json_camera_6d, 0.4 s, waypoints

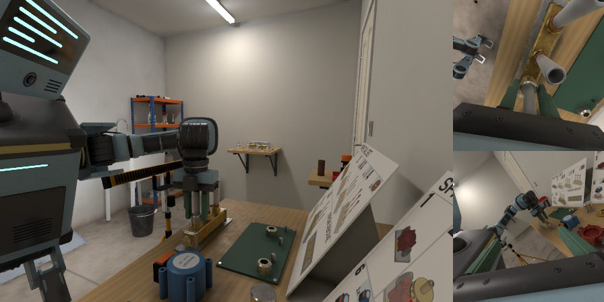R -421 15 245, 65 -2 76, 68 47 -57, 110. L -80 170 604, 0 99 12, 96 3 -28, 35. Camera 324, 0 -99 -13
{"right": {"position": [-0.421, 0.015, 0.245], "rotation": [0.343, -0.883, -0.321, 0.677, 0.469, -0.567], "gripper": 0.110}, "left": {"position": [-0.080, 0.170, 0.604], "rotation": [0.282, -0.118, 0.952, 0.959, 0.032, -0.280], "gripper": 0.035}}

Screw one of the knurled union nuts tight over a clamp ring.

{"right": {"position": [-0.421, 0.015, 0.245], "rotation": [0.343, -0.883, -0.321, 0.677, 0.469, -0.567], "gripper": 0.110}, "left": {"position": [-0.080, 0.170, 0.604], "rotation": [0.389, -0.113, 0.914, 0.921, 0.047, -0.386], "gripper": 0.020}}
